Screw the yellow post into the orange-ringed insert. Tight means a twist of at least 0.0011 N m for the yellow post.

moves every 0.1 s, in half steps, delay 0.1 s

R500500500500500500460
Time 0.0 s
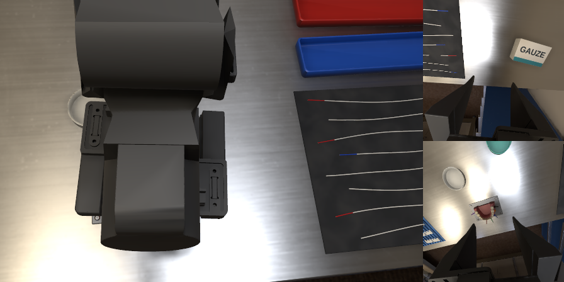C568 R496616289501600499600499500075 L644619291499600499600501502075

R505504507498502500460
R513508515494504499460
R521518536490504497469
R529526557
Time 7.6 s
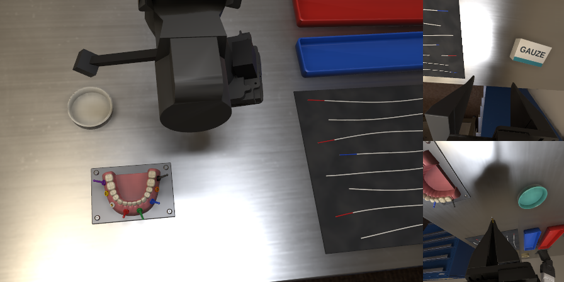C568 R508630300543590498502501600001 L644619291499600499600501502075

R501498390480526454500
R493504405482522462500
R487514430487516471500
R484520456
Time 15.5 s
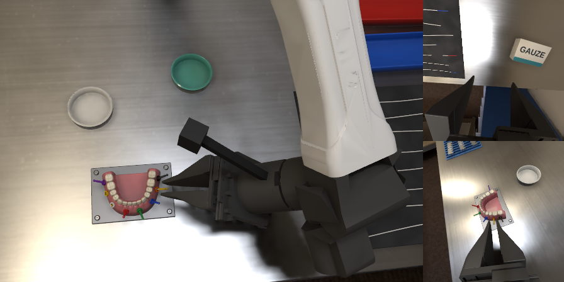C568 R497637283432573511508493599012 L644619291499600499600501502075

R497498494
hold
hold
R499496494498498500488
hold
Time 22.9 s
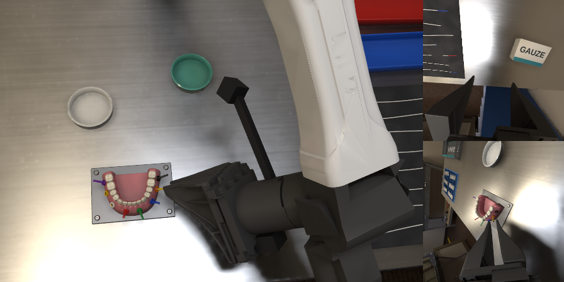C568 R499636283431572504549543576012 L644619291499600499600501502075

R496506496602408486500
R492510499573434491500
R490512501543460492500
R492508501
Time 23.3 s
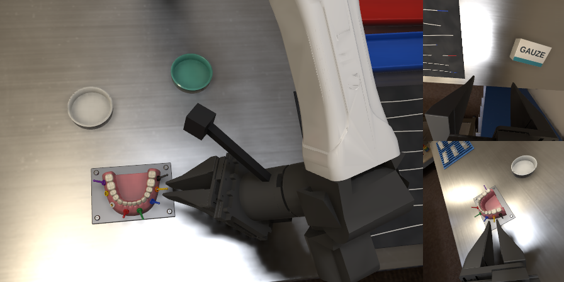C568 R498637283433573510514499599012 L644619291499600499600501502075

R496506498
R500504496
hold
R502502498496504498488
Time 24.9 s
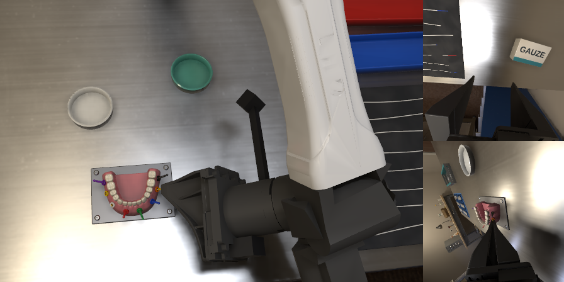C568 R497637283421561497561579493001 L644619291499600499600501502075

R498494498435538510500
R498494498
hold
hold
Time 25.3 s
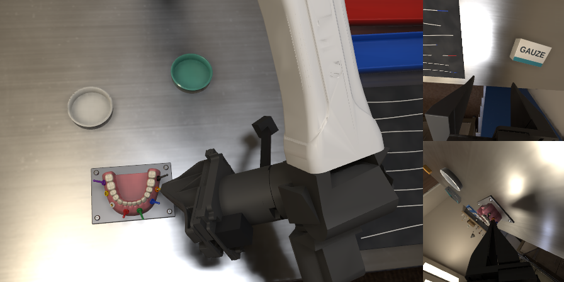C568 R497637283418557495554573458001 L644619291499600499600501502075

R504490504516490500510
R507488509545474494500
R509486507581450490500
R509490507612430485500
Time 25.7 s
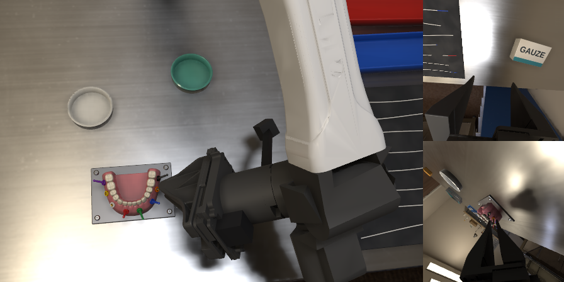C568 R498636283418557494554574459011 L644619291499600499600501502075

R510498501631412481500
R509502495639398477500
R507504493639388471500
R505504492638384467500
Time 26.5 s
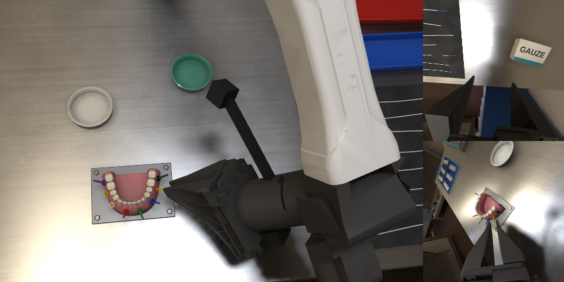C568 R499636282432573505540530587011 L644619291499600499600501502075

R490508499573434491500
R488510501545460492500
R490508501
hold
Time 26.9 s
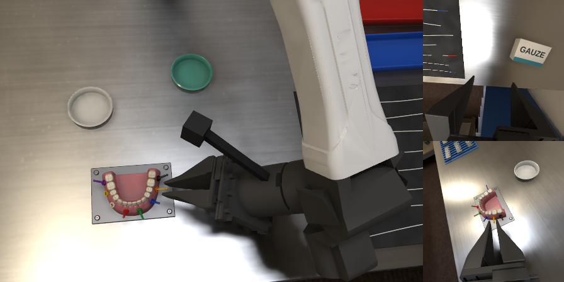C568 R498637283432573511511495599011 L644619291499600499600501502075

hold
hold
R504504500474524501488
R504504502445552505500
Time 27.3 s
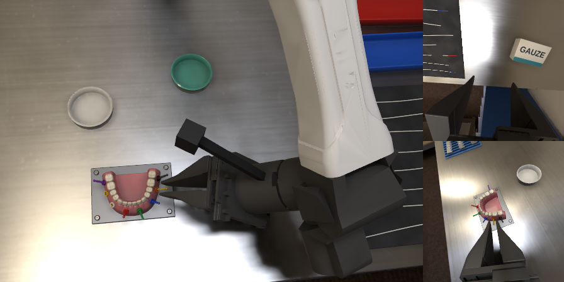C568 R497637283433573511508492599011 L644619291499600499600501502075

R502500502409578509500
R500498500384596517500
R498496502371606526500
R498496502364612533500
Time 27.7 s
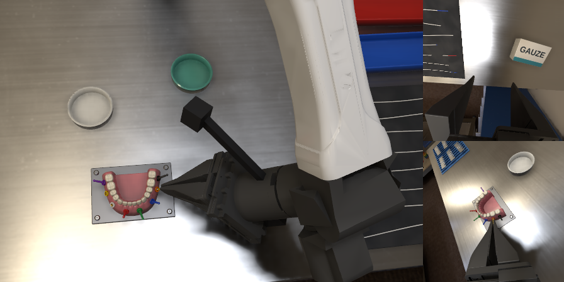C568 R497637283432573506537526589001 L644619291499600499600501502075

R498496500360614533500
R496496496356612530500
R495496493355606526500
R495496493359598522500
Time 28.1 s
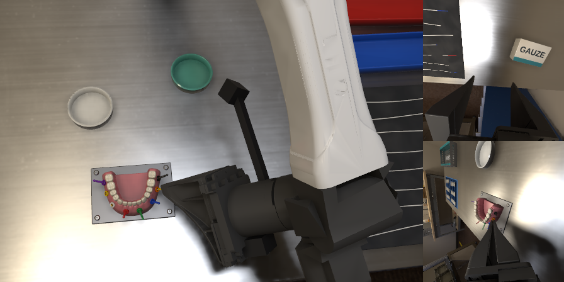C568 R497637283425566500563572531001 L644619291499600499600501502075

R496496496380580518500
R498494498406560513500
R498494498437538510500
hold
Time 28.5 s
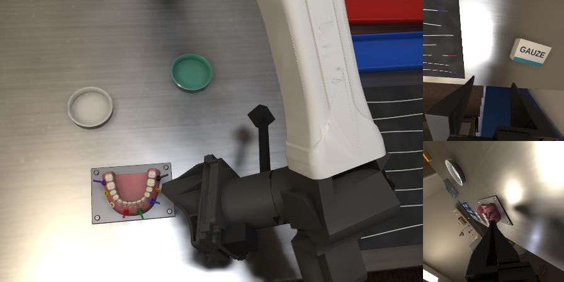C568 R497637283419559496557576468001 L644619291499600499600501502075

R496494498477512506500
hold
hold
R504492502518488500511
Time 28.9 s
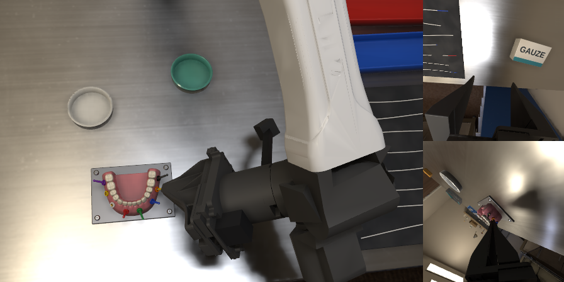C568 R497637283418557495553572456001 L644619291499600499600501502075

R509488507547474495500
R509486507581450490500
R509490507612428485500
R508498503631410481500
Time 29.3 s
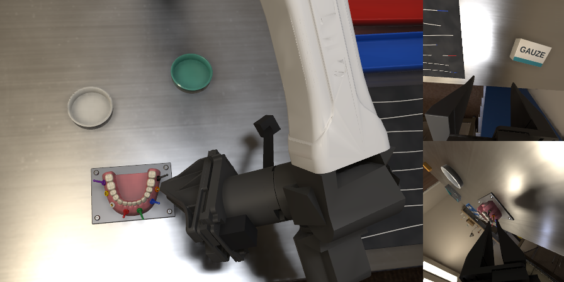C568 R498636282419559495558577473012 L644619291499600499600501502075

R507504495639398477500
R507506493639388471500
R505506490638384467500
R503502494636384467500
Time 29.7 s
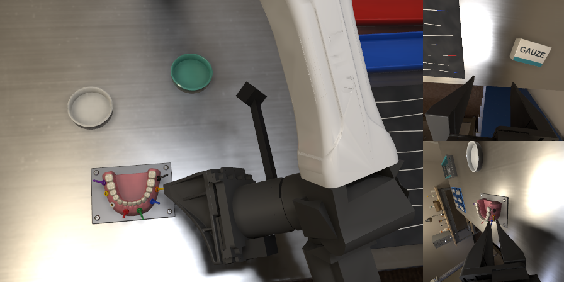C568 R499635283426567500560566545012 L644619291499600499600501502075

R500500496632388469500
R498502496621396478500
R496506496604408486500
R492508499573432491500
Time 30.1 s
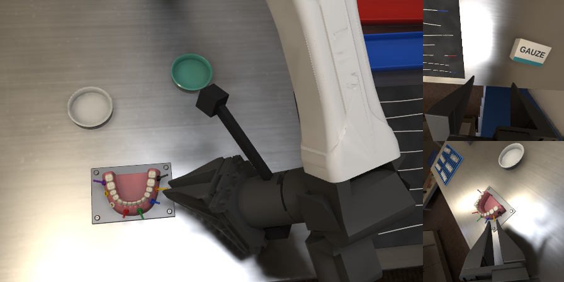C568 R499636282433574507535524591012 L644619291499600499600501502075

R490510501545460492500
R490506499
hold
R500504496
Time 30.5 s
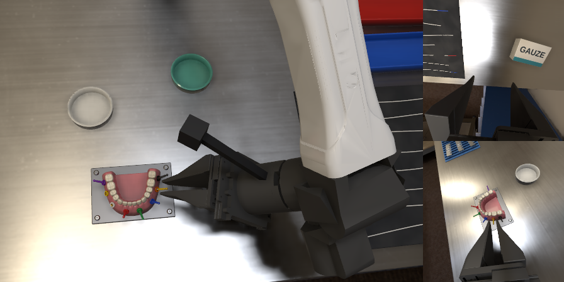C568 R497637283432573512510493599012 L644619291499600499600501502075

hold
R502502498494502497488
R502502500474524501500
R502502502445550505500
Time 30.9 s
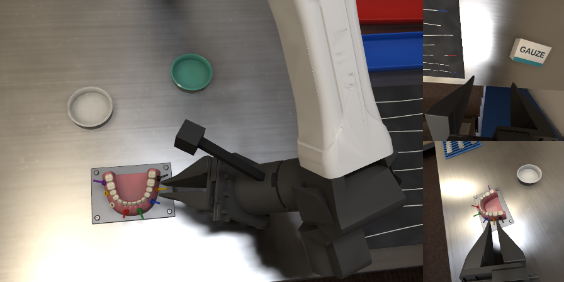C568 R497637283433573512509492599002 L644619291499600499600501502075

R502500500411578509500
R500496500384596517500
R498496500371606528500
R498496502364612535500
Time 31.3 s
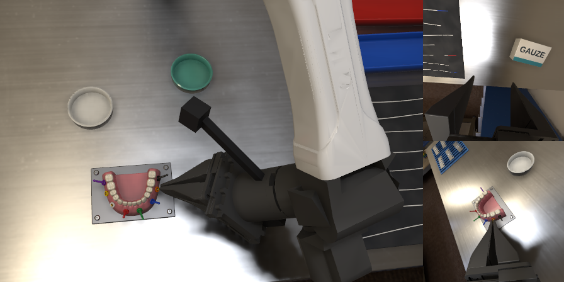C568 R497637283433574507538526589001 L644619291499600499600501502075

R498496498360614534500
R496496496356612532500
R497496494355606528500
R497496492359596524500
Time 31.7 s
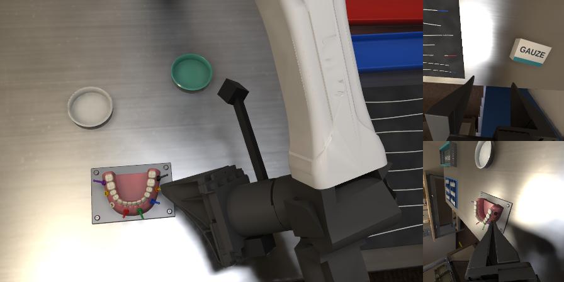C568 R497637283425566500563572530001 L644619291499600499600501502075

R499496494380578518500
R498494496404558513500
R498494496435538508500
hold
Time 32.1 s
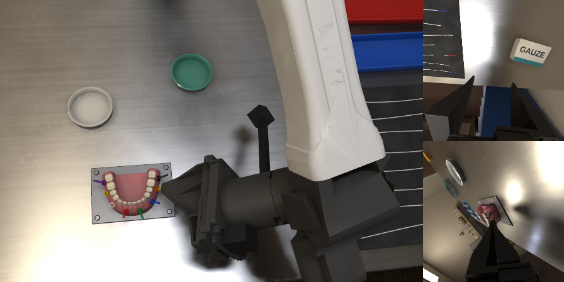C568 R497637283419558495556576468001 L644619291499600499600501502075

hold
R504490502512494501511
R509486507543476496500
R509486507579452492500
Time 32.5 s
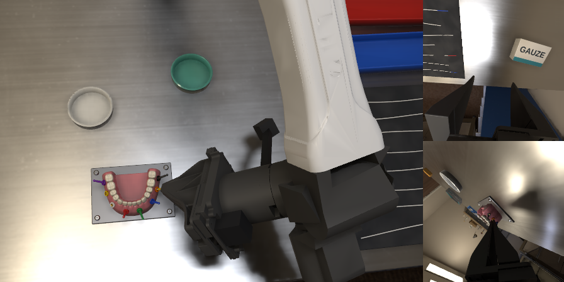C568 R497637283418557495554573458012 L644619291499600499600501502075

R509490509612428487500
R506498503631412481500
R505502494639398477500
R503504492639390471500
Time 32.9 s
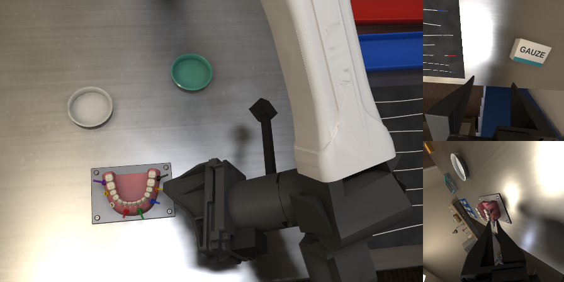C568 R499635283422563498563578507012 L644619291499600499600501502075

R503506492638384467500
R503504494636384465500
R503502494632388469500
R501502494619396475500
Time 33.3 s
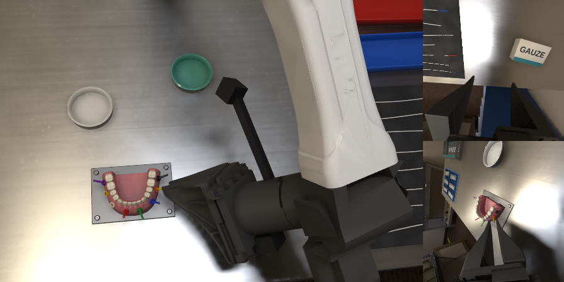C568 R499636283430572504549543576012 L644619291499600499600501502075

R498506496602408486500
R494508499573434491500
R490510501545460492500
R492508501523480494500
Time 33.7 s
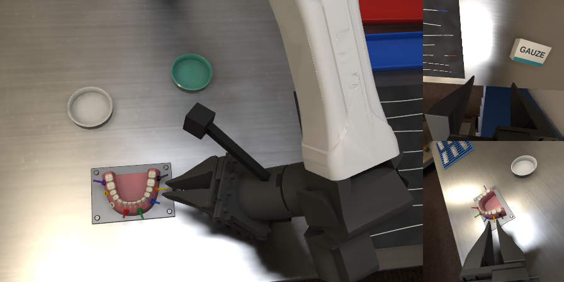C568 R498637283433573510514500599012 L644619291499600499600501502075

hold
hold
hold
R502504498472524499488
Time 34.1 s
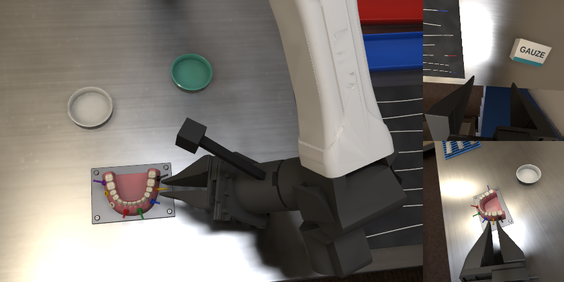C568 R497637283433573511509493599012 L644619291499600499600501502075

R504506500445550503500
R502500500409578509500
R500496500384596515500
R498496502371606526500
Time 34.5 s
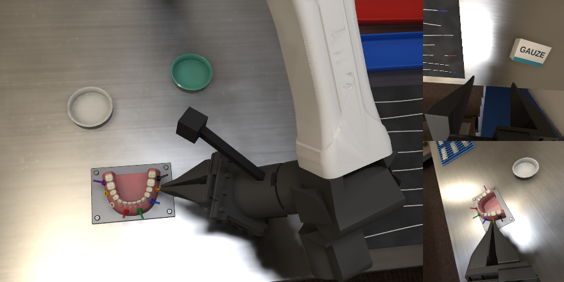C568 R497637283434574509527513595001 L644619291499600499600501502075

R498494504364612533500
R498496500360616533500
R496494498356614530500
R496496496357608526500
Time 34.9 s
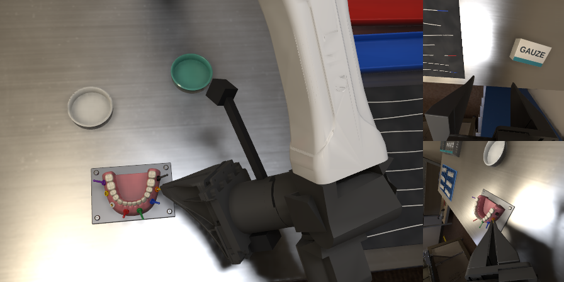C568 R497637283427569501560563549001 L644619291499600499600501502075

R497496494361598525500
R498494496380580518500
R500494500406560513500
R500494500435538508500
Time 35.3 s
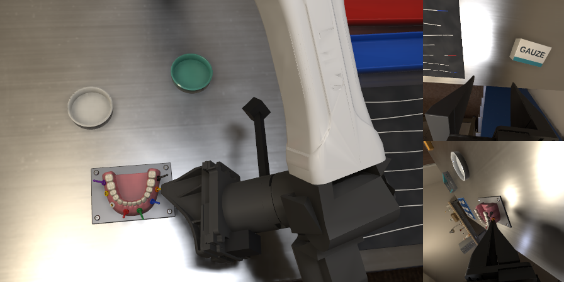C568 R497637283420559496559578478001 L644619291499600499600501502075

R498494498461522506500
hold
hold
R504490504518490500511
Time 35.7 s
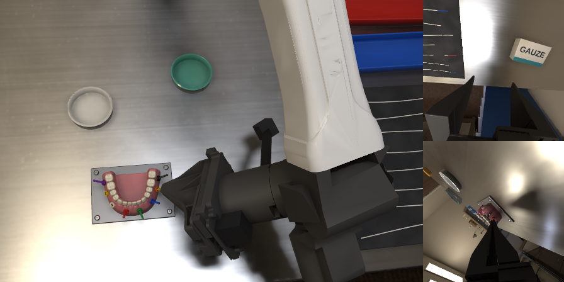C568 R497637283418557495553572456001 L644619291499600499600501502075

R509486509547474497500
R511486509581450490500
R509490509614428485500
R508496503631412481500
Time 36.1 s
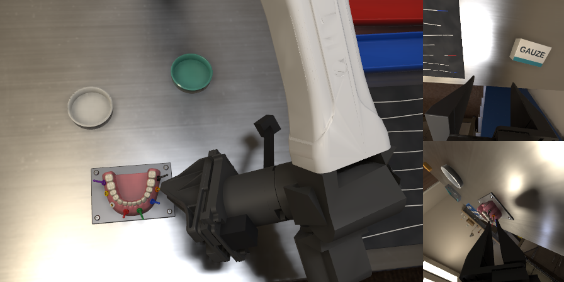C568 R499636283419559495558577474012 L644619291499600499600501502075

R507502495639398477500
R505504492639388471500
R505506492638382467500
R503504492636384467500
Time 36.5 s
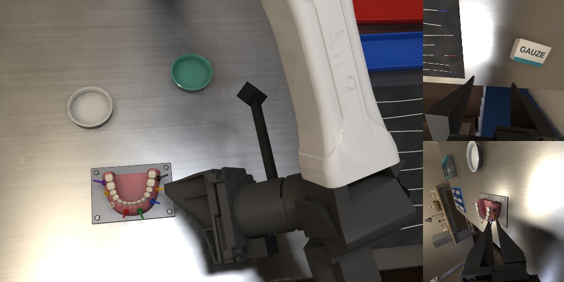C568 R499635283426567500560566545012 L644619291499600499600501502075

R503502494632386469500
R499502494619396477500
R496506496602408486500
R492510499573434491500
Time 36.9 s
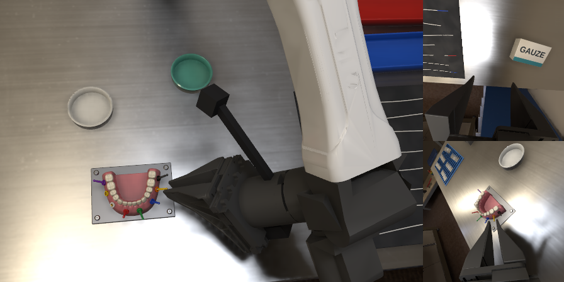C568 R499636282433574507530518594012 L644619291499600499600501502075

R490512501545460492500
R490508501523480494500
hold
R500504496
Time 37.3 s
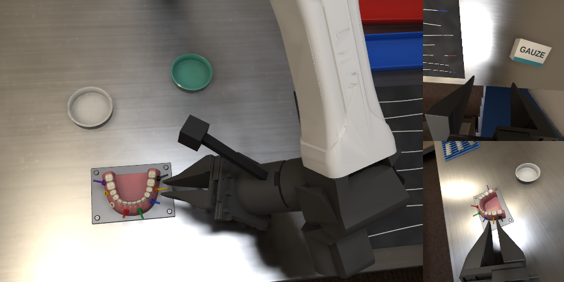C568 R497637283433573511509493599012 L644619291499600499600501502075

hold
R502502498496502498488
R502504500474524501500
R504504502445552505500
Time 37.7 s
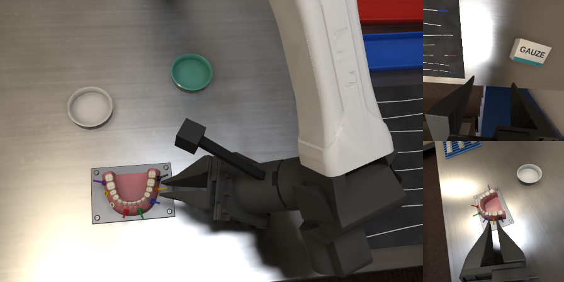C568 R497637283433573511509493599002 L644619291499600499600501502075

R502502500411578509500
R500498500384596515500
R498496500371606526500
R498496502366612533500
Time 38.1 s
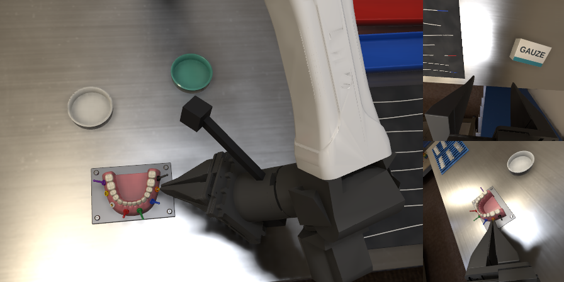C568 R497637283433574506537527589001 L644619291499600499600501502075

R498496498360614533500
R496496496356612530500
R497498494355606528500
R497498494359598522500
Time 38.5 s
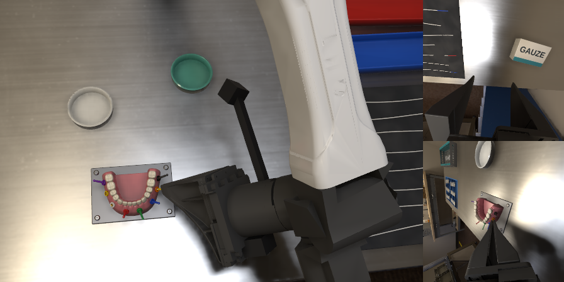C568 R497637283425566500563572531001 L644619291499600499600501502075

R498496496380580516500
R498496498404560513500
R498496498435538510500
R498496496
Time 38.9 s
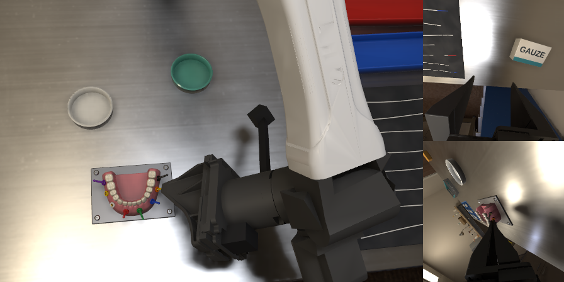C568 R497637283419558495557576467001 L644619291499600499600501502075

hold
R498496496488506503500
R498494498496502502511
R504492502518490498500
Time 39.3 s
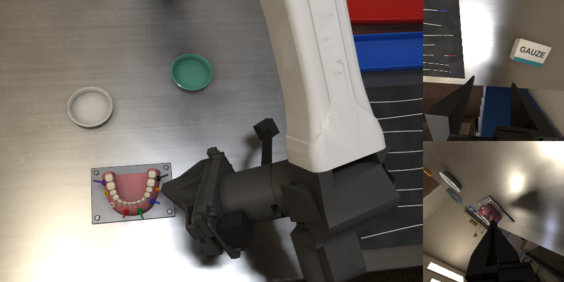C568 R497637283418556495553573456002 L644619291499600499600501502075

R509488507545474494500
R511488507581450490500
R511492507612430485500
R508498501631412481500
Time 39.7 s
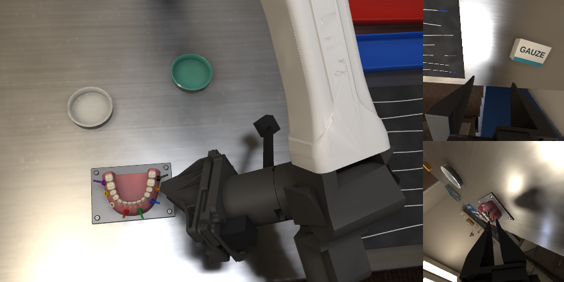C568 R498636282419559495558577474012 L644619291499600499600501502075

R506504497639400477500
R505504494639390471500
R505506494638382467500
R503504494636384465500
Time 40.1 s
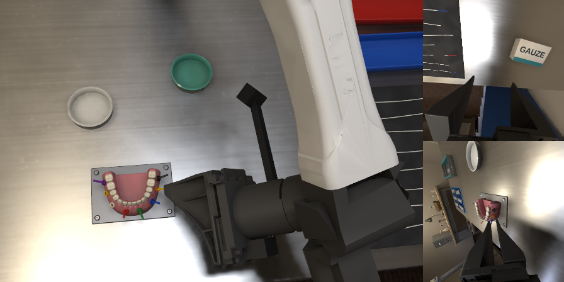C568 R499636282426567500560566545012 L644619291499600499600501502075

R500500496632386469500
R499502494619396477500
R496506496602408486500
R494510499573434491500
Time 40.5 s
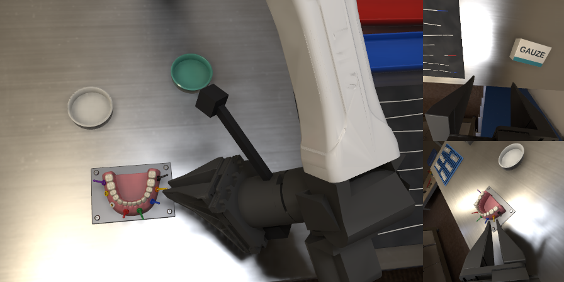C568 R499636282433574507530518594012 L644619291499600499600501502075

R490510501545460492500
hold
R496504500509490495500
hold
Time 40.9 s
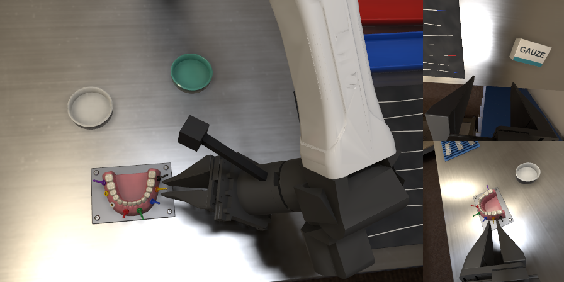C568 R497637283433573511510493599012 L644619291499600499600501502075

hold
R502504498474524501488
R504504500445552505500
R502500500411580509500
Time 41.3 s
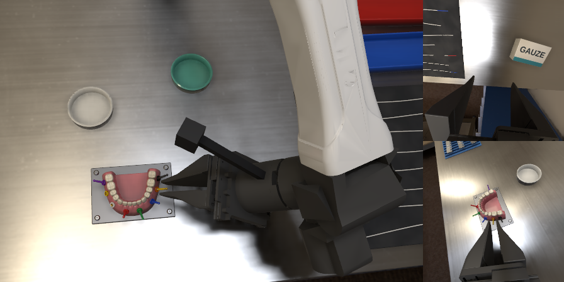C568 R497637283433574511511495599012 L644619291499600499600501502075

R498500502384598515500
R496498502371606526500
R496496504366612533500
R498496500360614533500
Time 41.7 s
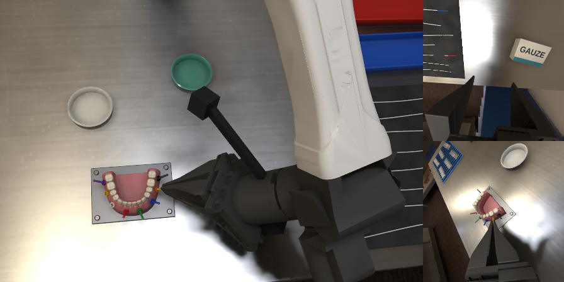C568 R497637283432573503547540579001 L644619291499600499600501502075

R498496498356612530500
R496498496355608526500
R496498496361598523500
R498498498380580516500
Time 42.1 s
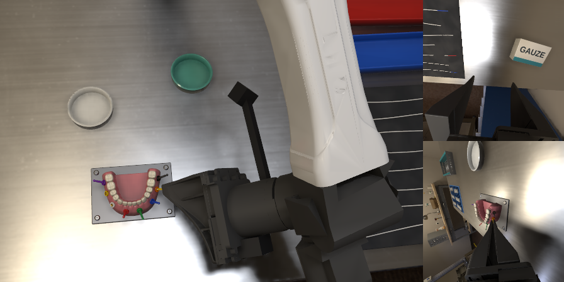C568 R497637283423563498563577511001 L644619291499600499600501502075

R498496500406560513500
R500496498437540508500
hold
R498496498
